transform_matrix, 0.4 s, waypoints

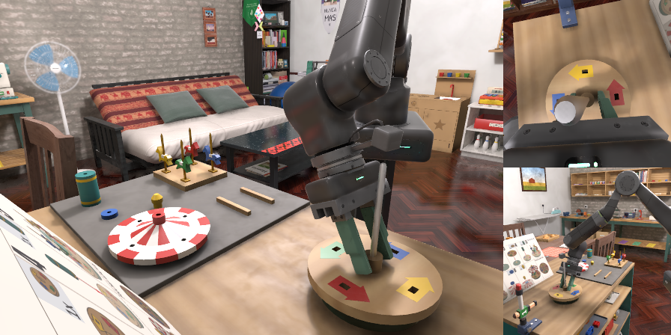R 693 -35 57, 28 39 -88, 82 -58 0, 40. Base. Camera 1096 -72 325, -89 -29 -34, -30 95 -3
matrix: 0.503 0.817 0.282 0.693 0.716 -0.576 0.393 -0.035 0.484 0.004 -0.875 0.057; gripper: 0.040
base: 0.000 0.000 0.000

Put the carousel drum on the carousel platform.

matrix: 0.507 0.814 0.282 0.689 0.713 -0.580 0.393 -0.041 0.483 0.002 -0.875 0.063; gripper: 0.042
